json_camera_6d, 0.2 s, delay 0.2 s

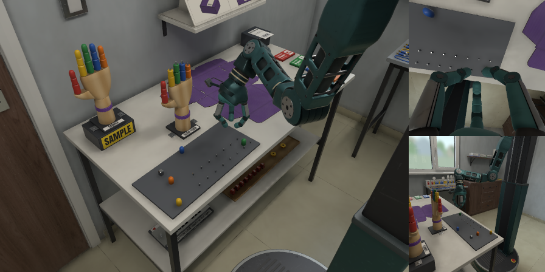R 89 -48 1068, 0 75 66, 90 -29 33, 26, tips 0 -21 152, 18 11 153, -18 10 152. Base. Camera 790, -1 -75 -66
{"arm": {"position": [0.089, -0.048, 1.068], "rotation": [-0.443, -0.592, 0.673, 0.897, -0.292, 0.333], "gripper": 0.026, "thumb": [0.000, -0.021, 0.152], "index": [0.018, 0.011, 0.153], "middle": [-0.018, 0.010, 0.152]}, "base": [0.000, 0.000, 0.000]}

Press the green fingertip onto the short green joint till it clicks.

{"arm": {"position": [0.138, -0.020, 1.105], "rotation": [-0.494, -0.575, 0.652, 0.870, -0.329, 0.368], "gripper": 0.026, "thumb": [0.000, -0.022, 0.152], "index": [0.018, 0.010, 0.153], "middle": [-0.018, 0.010, 0.153]}, "base": [0.000, 0.000, 0.000]}
